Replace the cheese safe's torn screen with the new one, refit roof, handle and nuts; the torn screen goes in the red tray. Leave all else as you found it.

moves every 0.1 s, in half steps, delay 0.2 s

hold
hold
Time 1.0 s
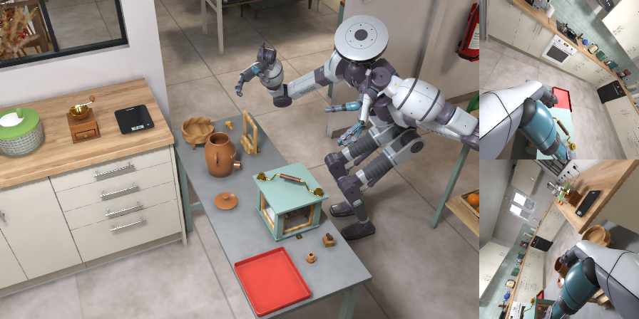C541 R511797723517507402407533486119t521486652i530630654m506630655e559883832 L588767602409540490472457586119t521513652i530370654m506370654e728773594

Li501500500m501500500
Li503500500m502500500
Li503500500m503500500
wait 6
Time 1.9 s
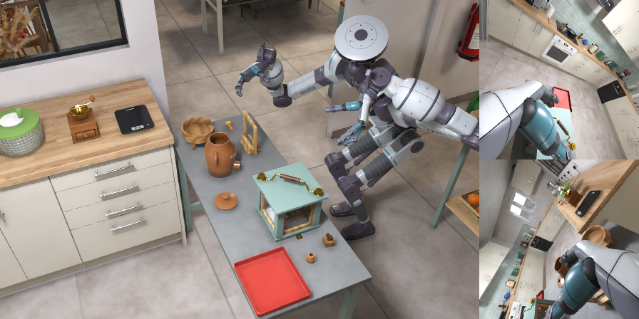C541 R511797723517507402407533486119t521486652i530630654m506630655e559883832 L588767602409540490472457586119t521514652i533371654m509370654e728773594

Ri501500500m501500500
Ri503500500m502500500
Rm503500500
R500500500i503501500
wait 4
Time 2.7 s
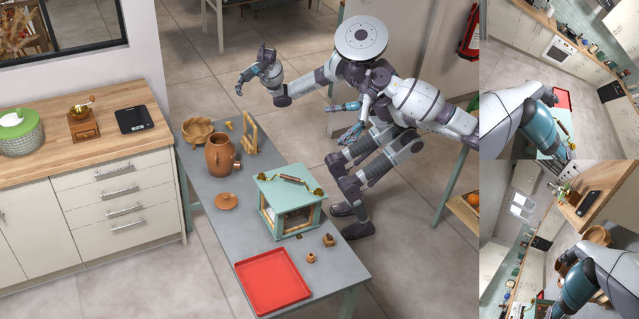C541 R511797723517507402407533486119t521486652i534630654m509630655e559883832 L588767602409540490472457586119t521514652i533371654m509370654e728773594

R500496500 L500498500
R500490500e501488504 L500490500e503488503
R501482501e503478508 L501482501e507476504
R501472501e503468508 L504472501e507466504
R503464500e504460507 L503464500e504462501
R501458499e503454506 L500458500e503456500
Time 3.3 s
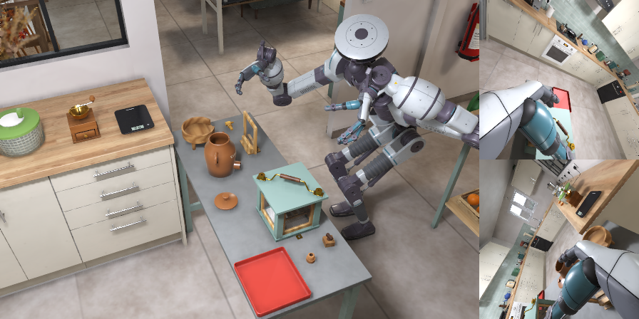C541 R511794723518507402407533486119t521486652i534630654m509630655e559881832 L588764602409539490472457586119t521514652i533371654m509370654e729771594

R499452499e500450506 L500452500e500454500
R499446501e496446504 L500446500e499452499
R501450501e499450504 L500450500e499456499
R500458500e504456504 L500458500499500501500e501462499
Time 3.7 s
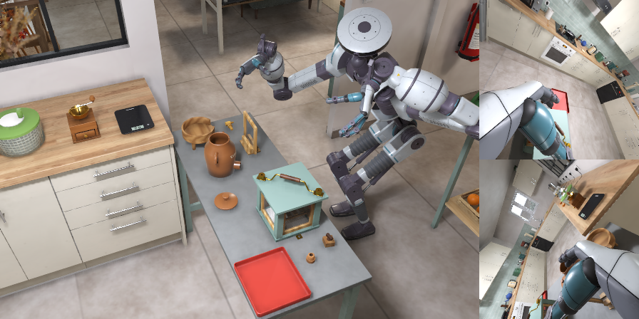C541 R512785723518507402407533486119t521486652i534630654m509630655e559871834 L589755602409540490472457586119t521514652i533371654m509370654e729761594

R500458500500500503500e504456504 L500458500e501460499
R500454500e501454504 L500456500e499460499
R500460500e503458503 L500458500e500462497
R500462500e506460503 L500462500e500464497
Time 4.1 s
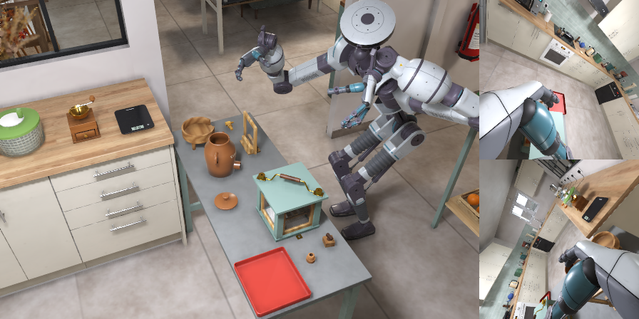C541 R512773723518507402406532485119t521486652i534630654m509630655e559857835 L589743602408539490472457586119t521514652i533371654m509370654e729749594

R500460500e503456503 L500460500e500462497
R500458500e503456503 L501458501501500501500e500462497
R500460500e506456503 L501460501e500462497
R501456501e506454503 L500458500e500460497
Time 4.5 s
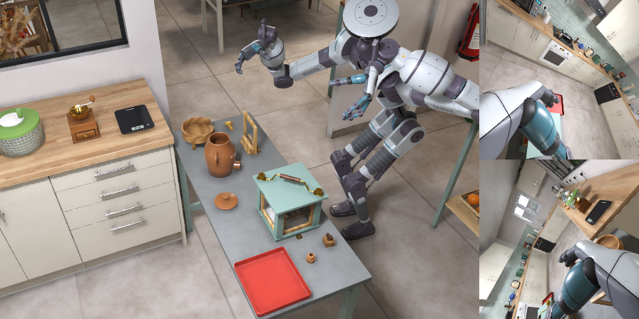C541 R512764723518507402406532486119t521486652i534630654m509630655e560848835 L589734602408539490472457586119t521514652i533371654m509370654e729741593

R501454501e504452504 L500454500e499458496
R501456499e506454503 L500456500e499460496
R501456499e506454503 L503456500e499462496
R500458500e508456503 L503460500e500462494
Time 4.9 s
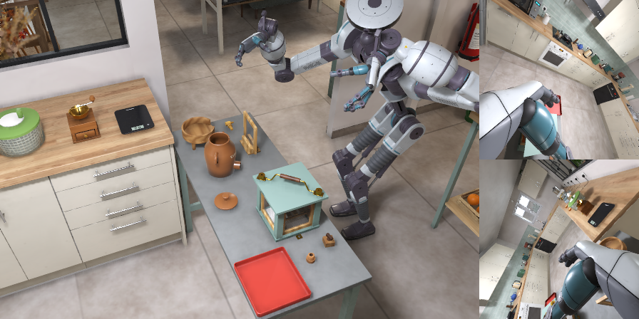C541 R512755724518507402406532485119t521486652i534630654m509630655e561840836 L589726602408538490472456586119t521514652i533371654m509370654e728734593

R501458501e511454506 L503460500e500460494
R501458501e513452504 L501458501499500501500e500460494
R500458500e514452506 L501458501e499460493
R500456500499500501500e516450504 L501458501e497460492
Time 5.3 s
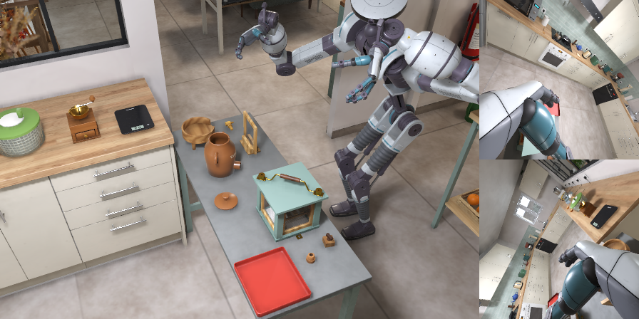C541 R512745724518507402406532485119t521486652i534630654m509630655e563827836 L589715602408538490472456586119t521514652i533371654m509370654e728723591

R500458500e517450506 L500458500e497460492
R500458500e516450504 L500458500e494460491
R501460499e517450503 L500460500e494462491
R500464500e520450503 L499462499e494462491
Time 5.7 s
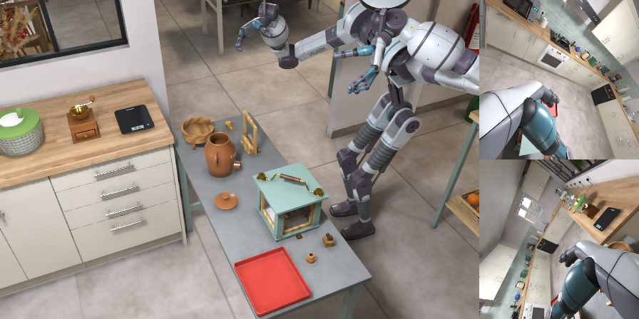C541 R512735724518506402406532485119t521486652i534630654m509630655e566816837 L590706602408538490473457586119t521514652i533371654m509370654e727714590

R499470501e524454504 L499468499e494464491
R497478500501500499500e528458506 L496476499501500499500e496464493
R496490499e527468504 L494486500e499466496
R496500499501502499500e517484503 L493496499500500497500e497480497
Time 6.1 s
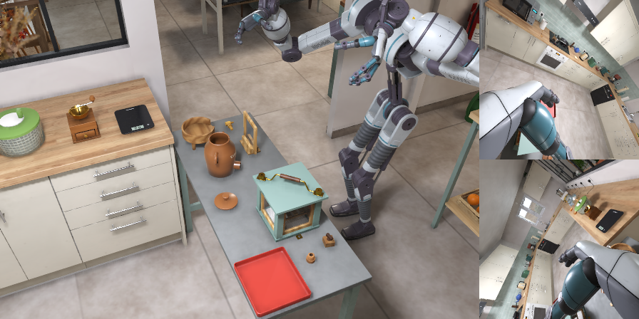C541 R512728724518506402406532485119t521486652i534630654m509630655e570808838 L589698602408538490473457586119t521514652i533371654m509370654e727708588

R496510499501502496500e507498501 L493506499e492496497
R497504500
hold
hold
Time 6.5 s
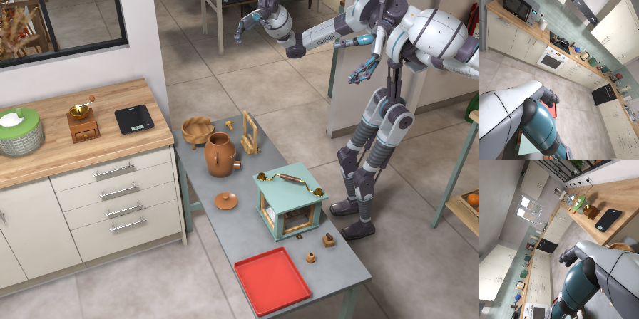C541 R511729723517507402407534486119t521486652i534630654m509630655e574805839 L588698602409540490472457586119t521514652i533371654m509370654e725703587

hold
hold
B500502500
B501505501
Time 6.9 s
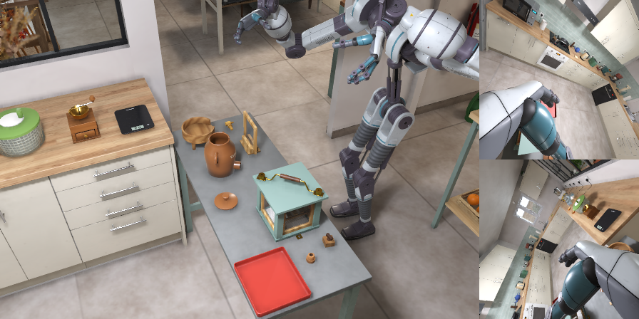C541 R511728723517507402407534486119t521486652i534630654m509630655e574804839 L588698602409540490472457586119t521514652i533371654m509370654e725703587

B501508502
B502512503
B502515503
B502517503
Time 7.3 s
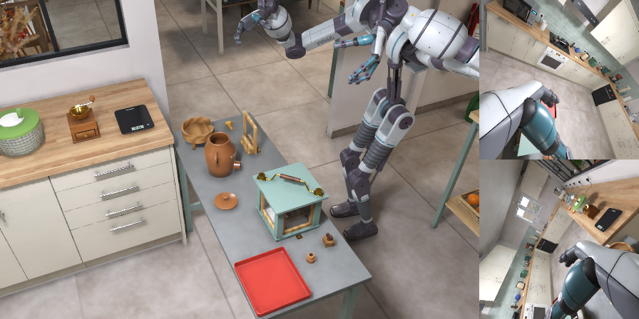C541 R512728721518507402407534486119t521486652i534630654m509630655e574804835 L589697599409540489471457586119t521514652i533371654m509370654e726703584

B503520504
B504523505
B504525505
B504528505
